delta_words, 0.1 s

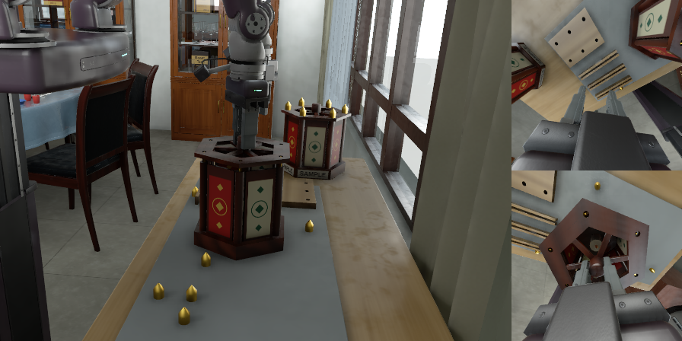R -12 249 907, 0 100 0, 45 0 -89, 27. L 9 239 1150, -1 100 -1, -75 -1 -66, 40. Base. Camera 471, 1 32 95, 100 -4 0

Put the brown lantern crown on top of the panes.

R left 1 down 5 near 1 close 10 L right 0 B500500500
